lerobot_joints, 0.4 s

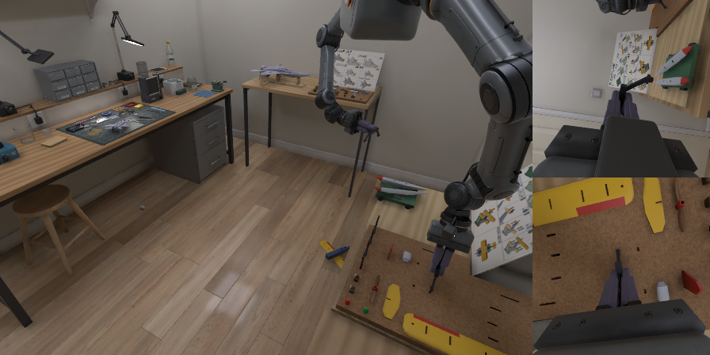R joints 27 64 -92 92 -45 -40 48, 172 -472 896, -15 -32 -94, -90 43 -1, 9. L joints -31 45 -65 90 36 50 -74, 96 117 1035, 65 -76 0, 0 0 -100, 9. Torso joints 716. Base. Camera -253 -1047 1534, -6 84 -55, 100 8 1
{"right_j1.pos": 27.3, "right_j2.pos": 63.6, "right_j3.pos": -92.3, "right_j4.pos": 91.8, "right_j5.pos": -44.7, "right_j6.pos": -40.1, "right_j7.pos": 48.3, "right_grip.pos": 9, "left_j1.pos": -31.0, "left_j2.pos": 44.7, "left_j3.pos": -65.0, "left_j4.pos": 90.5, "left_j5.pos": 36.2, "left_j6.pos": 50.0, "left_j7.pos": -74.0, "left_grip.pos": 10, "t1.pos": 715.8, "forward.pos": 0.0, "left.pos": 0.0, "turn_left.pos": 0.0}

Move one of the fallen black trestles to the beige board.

{"right_j1.pos": 27.1, "right_j2.pos": 63.4, "right_j3.pos": -92.4, "right_j4.pos": 91.2, "right_j5.pos": -44.1, "right_j6.pos": -39.9, "right_j7.pos": 48.0, "right_grip.pos": 0, "left_j1.pos": -31.0, "left_j2.pos": 44.7, "left_j3.pos": -65.0, "left_j4.pos": 90.4, "left_j5.pos": 36.2, "left_j6.pos": 50.0, "left_j7.pos": -73.9, "left_grip.pos": 0, "t1.pos": 715.8, "forward.pos": 0.0, "left.pos": 0.0, "turn_left.pos": 0.0}
